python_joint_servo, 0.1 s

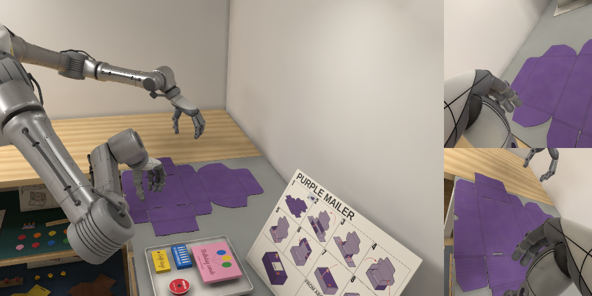R joints 16 55 -57 139 16 -66 44, 431 -160 121, 0 0 -100, 82 57 0, 45, tips 14 20 134, 25 81 135, 7 81 135, -11 82 131. L joints 54 43 -59 89 67 -50 2, 720 134 148, -1 0 -100, -63 78 1, 70, tips 12 -8 134, 25 -94 135, 6 -94 135, -11 -94 131. Torso joints 834. Base. Camera 4 -1250 817, 49 76 -43, 85 -52 3
right.servo_j([0.287, 0.956, -0.997, 2.432, 0.285, -1.159, 0.769])
right.gripper.move(0.045)
right.move_thumb(0.014, 0.020, 0.134)
right.move_index(0.025, 0.081, 0.135)
right.move_middle(0.007, 0.081, 0.135)
right.move_ring(-0.011, 0.082, 0.131)
left.servo_j([0.935, 0.747, -1.029, 1.556, 1.163, -0.880, 0.027])
left.gripper.move(0.070)
left.move_thumb(0.012, -0.008, 0.134)
left.move_index(0.025, -0.094, 0.135)
left.move_middle(0.006, -0.094, 0.135)
left.move_ring(-0.011, -0.094, 0.131)
torso.move(0.834)
base.move(0.000, 0.000, 0.000)

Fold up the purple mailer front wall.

right.servo_j([0.286, 0.956, -0.997, 2.433, 0.285, -1.158, 0.769])
right.move_thumb(0.013, 0.020, 0.134)
right.move_index(0.025, 0.080, 0.135)
right.move_middle(0.006, 0.081, 0.135)
left.servo_j([0.934, 0.703, -1.044, 1.465, 1.229, -0.839, -0.120])
left.move_thumb(0.011, -0.008, 0.134)
left.move_index(0.025, -0.094, 0.136)
left.move_ring(-0.011, -0.095, 0.131)
